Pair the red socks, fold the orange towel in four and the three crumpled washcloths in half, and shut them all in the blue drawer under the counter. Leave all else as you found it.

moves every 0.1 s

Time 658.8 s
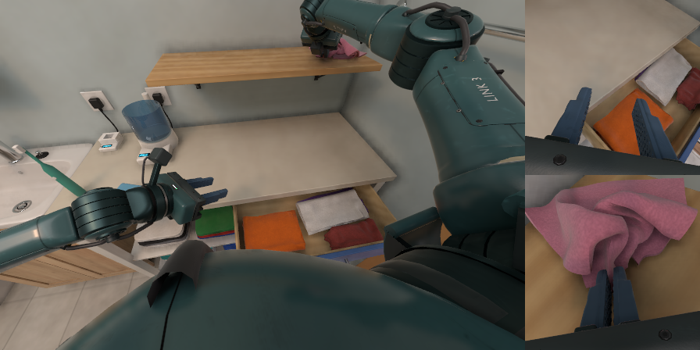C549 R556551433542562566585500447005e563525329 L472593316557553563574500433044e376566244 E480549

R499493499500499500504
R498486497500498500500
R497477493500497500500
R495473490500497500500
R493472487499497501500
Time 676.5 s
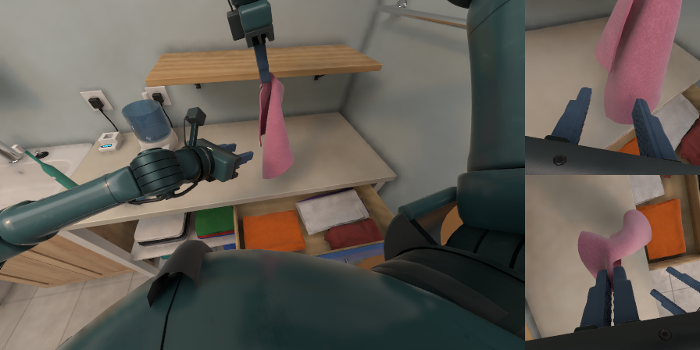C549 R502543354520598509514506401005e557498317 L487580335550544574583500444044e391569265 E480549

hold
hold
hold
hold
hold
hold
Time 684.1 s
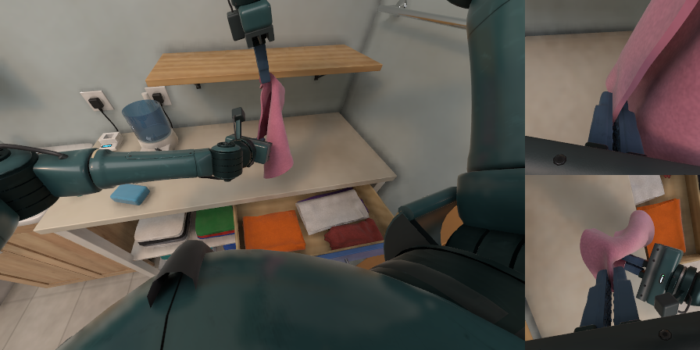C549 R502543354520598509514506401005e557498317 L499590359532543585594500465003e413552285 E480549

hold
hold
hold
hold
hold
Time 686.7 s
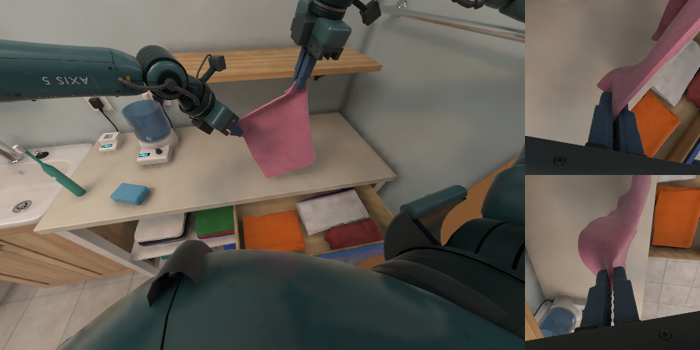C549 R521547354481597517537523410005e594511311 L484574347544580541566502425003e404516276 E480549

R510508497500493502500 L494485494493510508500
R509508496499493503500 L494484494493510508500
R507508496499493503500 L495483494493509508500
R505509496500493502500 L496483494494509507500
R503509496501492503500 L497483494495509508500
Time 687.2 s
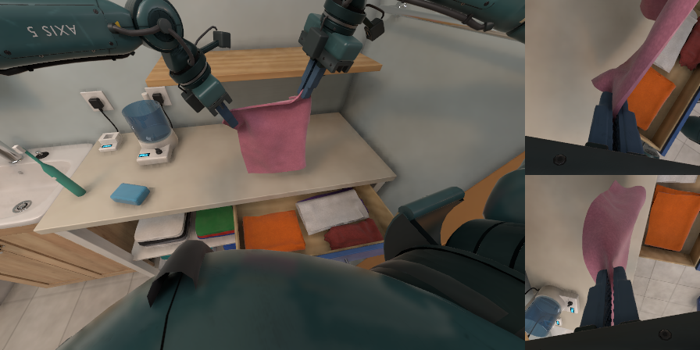C549 R524552352474596514547525415005e600517308 L482565344538589524552501415003e408515277 E480549

R501509496501491504500 L498483495497508509500
R501509496502490506500 L499483496500508510500
R500510496503490507500 L500482497502508510500
R499511495503489507500 L500482497502507510500
R499512495503489506500 L501482496502507510500
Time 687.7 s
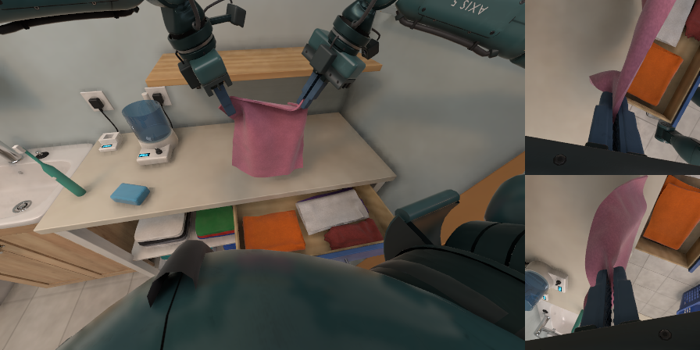C549 R523557349461591512558535426005e606523305 L482556342524595520539509409003e415508278 E480549

R498513495503489507500 L502481496502507510500
R498513496504489507500 L503480497502507510500
R498514495504489507500 L505480497501508510500
R498515495503489506500 L505480497501508510500e521484497
R498514496502490505500 L505482497502507509500e519486496
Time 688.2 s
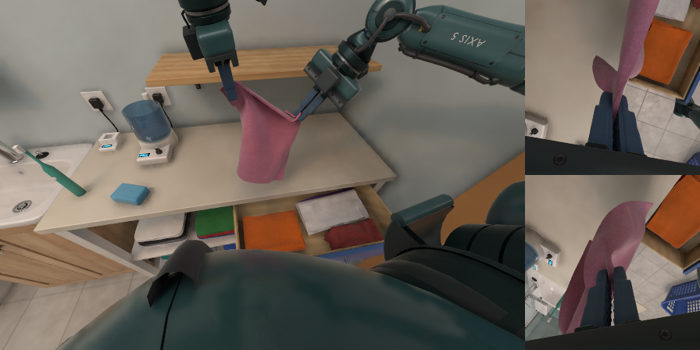C549 R521563347447584508566547441005e611530302 L484547340509598520524517404003e424501277 E480549

R499513496502492504500 L504483497502505507500
R500511497502494503500 L502487498501504506500
R500509498501495502500 L501489499501502504500
R501508499 L500492500501501502500
R502506500500499498500
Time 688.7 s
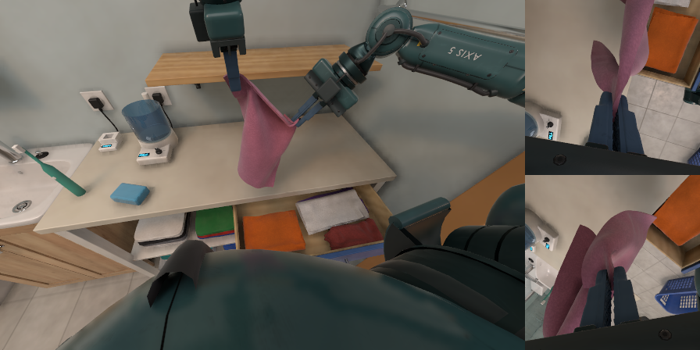C549 R520566346440580505567553448005e613533300 L486542339502598521517520403003e431498276 E480549

hold
hold
hold
hold
hold
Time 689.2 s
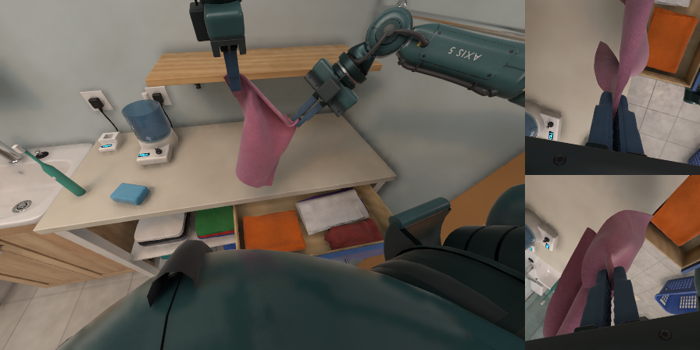C549 R520566346441580505567553448005e613533300 L486542339502598521517520403003e431498276 E480549

hold
hold
hold
hold
hold
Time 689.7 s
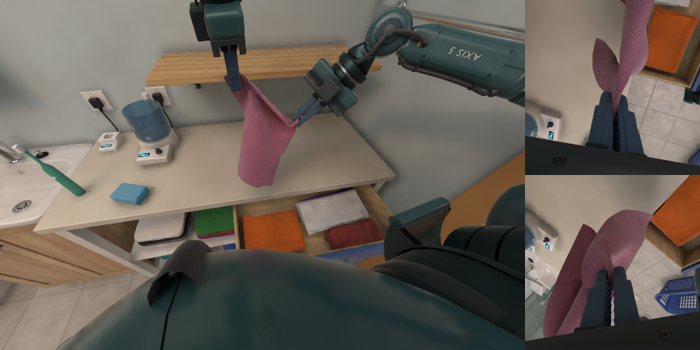C549 R520566346441580505567553448005e613533300 L486542339502598521517520403003e431498276 E480549

hold
hold
hold
hold
hold
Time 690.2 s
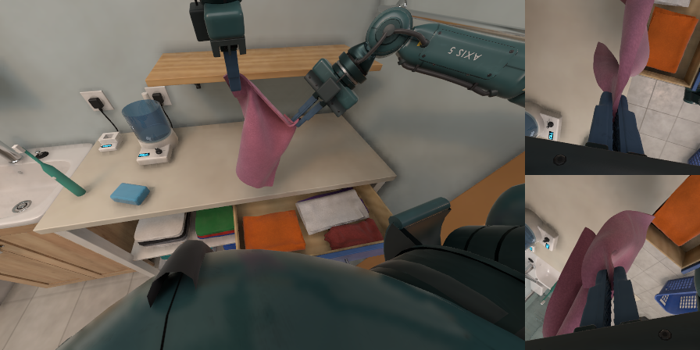C549 R520566346441580505567553448005e613533300 L486542339502598521517520403003e431498276 E480549

R500500500500500500500
hold
hold
hold
hold
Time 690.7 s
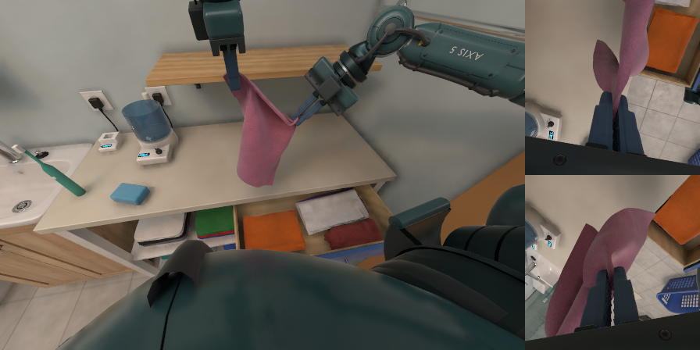C549 R520565346439579505566554448005e613533300 L486542339502598521517520404003e431498276 E480549

R500500500500500500500
hold
hold
hold
R501502500500500499537
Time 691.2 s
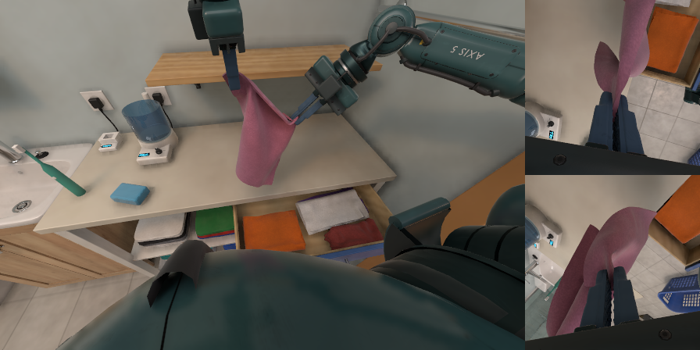C549 R520564346438579505566555448006e613533300 L486542339502598521517520404003e431498276 E480549

hold
hold
hold
hold
hold
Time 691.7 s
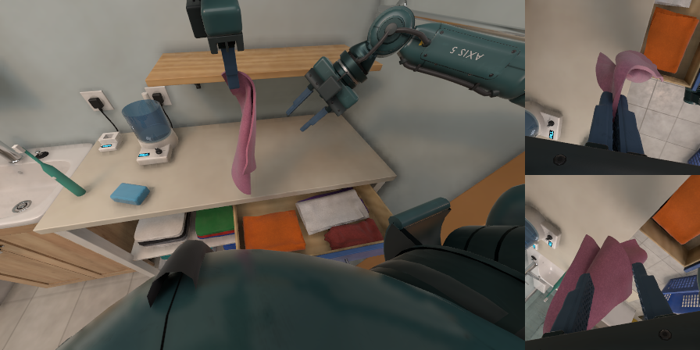C549 R520565346439579505566554448042e613533300 L486541340503598521517520404003e430497276 E480549

R500500500
hold
hold
R503504500501498498500
R508509499503494497500
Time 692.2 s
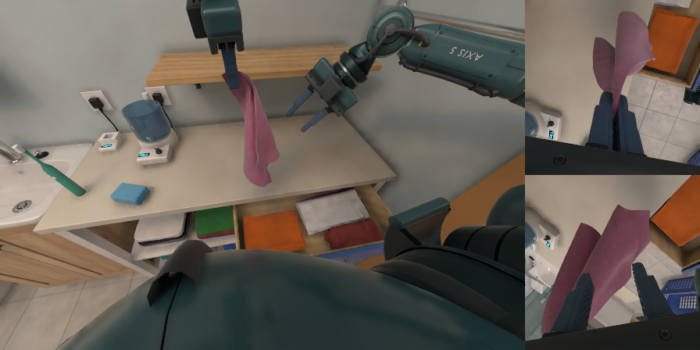C549 R521566346440580505568554450042e613533300 L486541340503598521518520404003e430498276 E480549

R512509499506490498500
R512506499509488500500
R511504498510487501500
R510504497510486501500
R508504497510487501500
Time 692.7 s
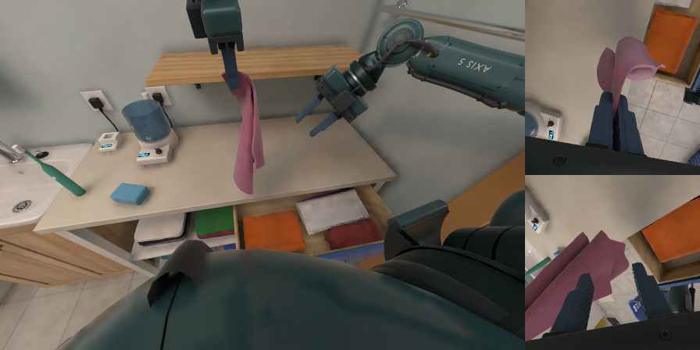C549 R526569345439579504576560476042e616537296 L486542340503598521518520404003e430498276 E480549

R505504498512488501500
R504505498513489500500
R504505497514490500500
R503504497514491501500
R503504498514491501500
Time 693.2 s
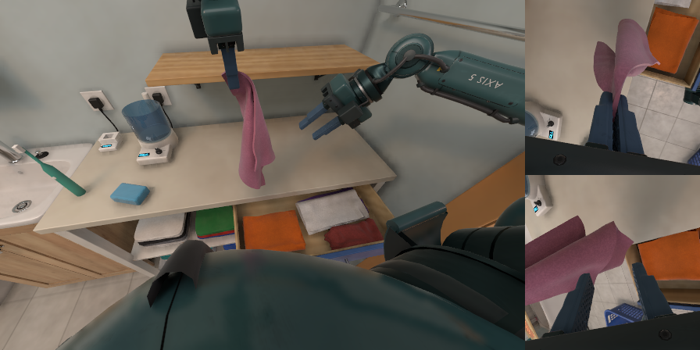C549 R528571343437577512577563506042e619540291 L486541340503598521518520404003e430498276 E480549

R503504498514490500500
R503505498514490500500
R503505497514491501500
R503505497515491501500
R502505497515491501500
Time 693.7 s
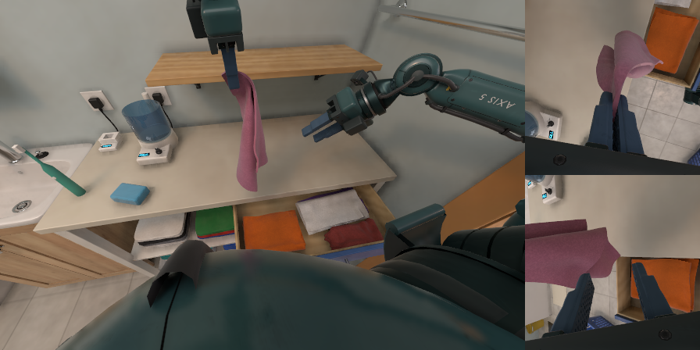C549 R530574342433572520573558535042e623543284 L486541340503598521518520404003e430498276 E480549

R502505497514491500500
R502505497514490500500
R502505497514490501500
R502506497514491501500
R502506496514491501500
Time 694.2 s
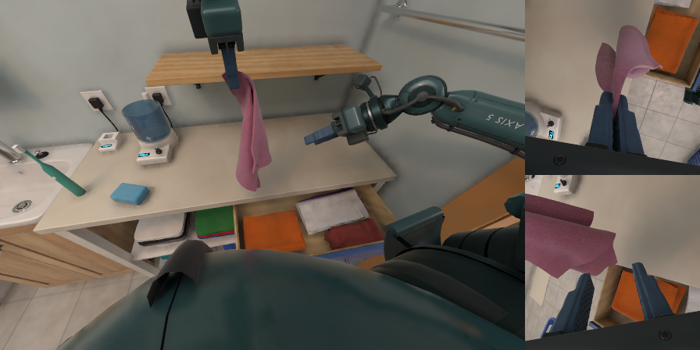C549 R531577340429565526565546561042e625545277 L486542340503598521518520404003e430498276 E480549

R502505496514491500500e503507487
R502505496514491500500e502509488
R501505497515491501500
R501506496515490501500
R501507496514490500500
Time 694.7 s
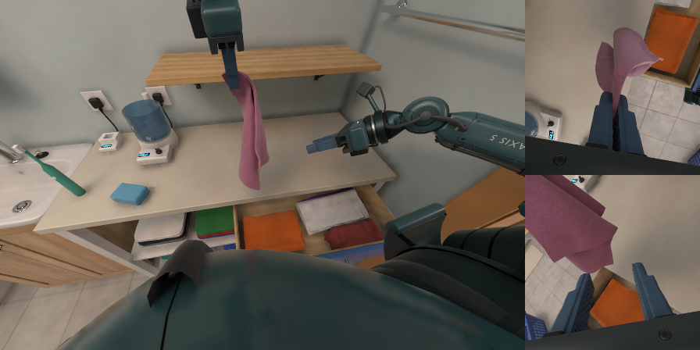C549 R531579338423557530552528581042e627549271 L486541340503598521518520404003e430498276 E480549

R501506496514491500500
R501506496514491500500
R501507495514491501500
R501507496513491501500
R501505496512492500500
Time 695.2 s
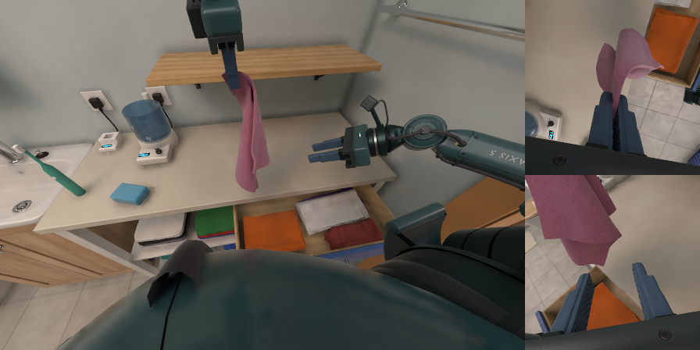C549 R531583336418549530537507592042e627551266 L486542340503598521518520404003e430498276 E480549

R500504497509494500500
R500503498506496500500
R501502499504498500500
R501501500502499500500
hold
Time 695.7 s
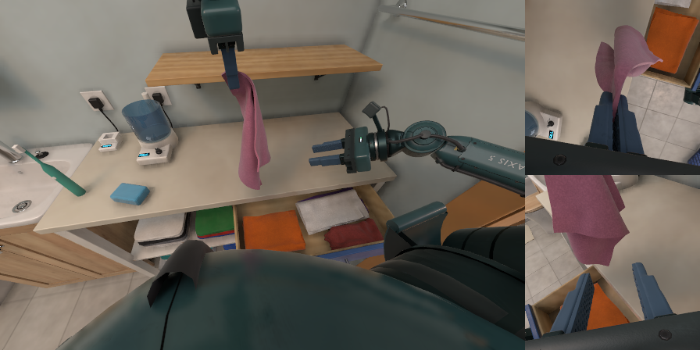C549 R532584335416546530532498595042e627553264 L486542340503598521518520404003e430498276 E480549

hold
hold
hold
hold
hold
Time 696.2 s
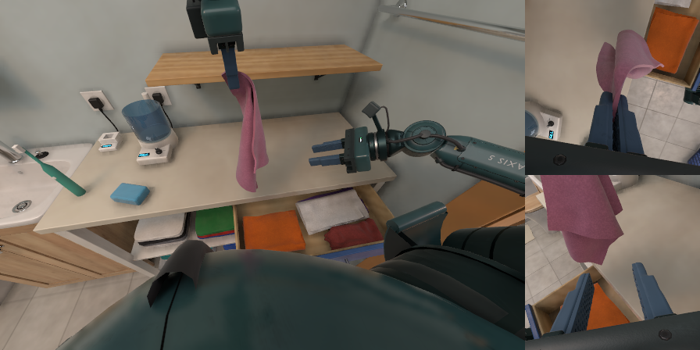C549 R532584335416546529532499595042e627553264 L486542340503598521518520404003e430498276 E480549

hold
hold
hold
hold
hold
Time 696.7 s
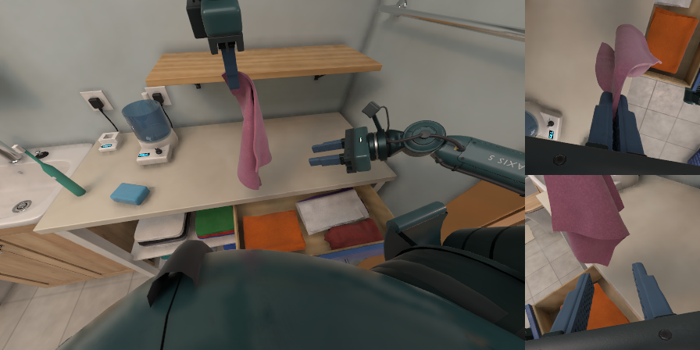C549 R532584335416546529532499595042e627553264 L486542340503598521518520404003e430498276 E480549

hold
hold
hold
hold
hold
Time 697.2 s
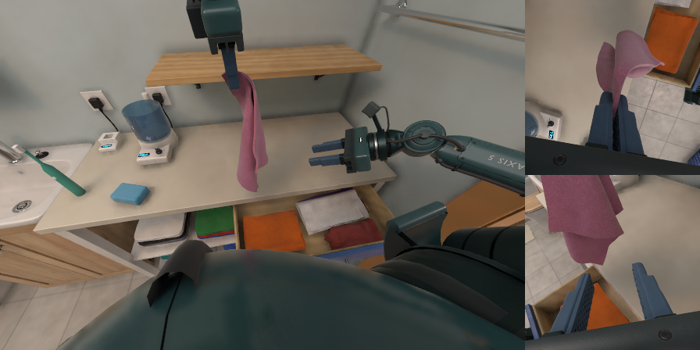C549 R532584335416546529532499595042e627553264 L486542340503598521518520404003e430498276 E480549

hold
hold
hold
hold
hold
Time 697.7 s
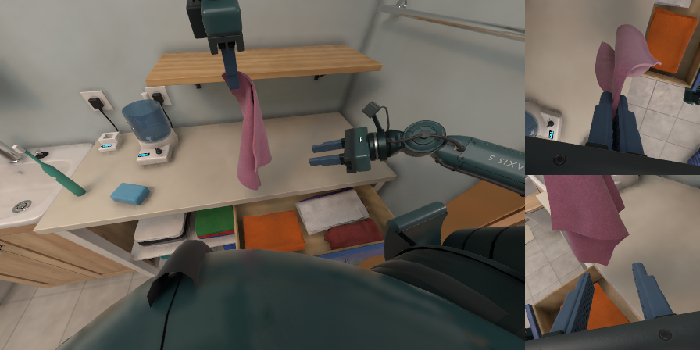C549 R532584335416546529532499595042e627553264 L486542340503598521518520404003e430498276 E480549

hold
hold
hold
hold
hold
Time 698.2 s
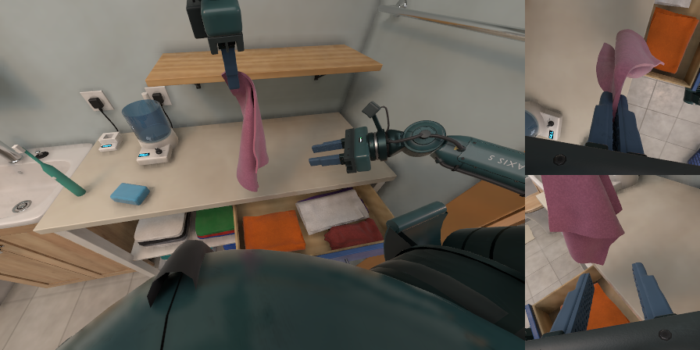C549 R532584335416546529532499595042e627553264 L486542340503598521518520404003e430498276 E480549

hold
hold
hold
hold
hold
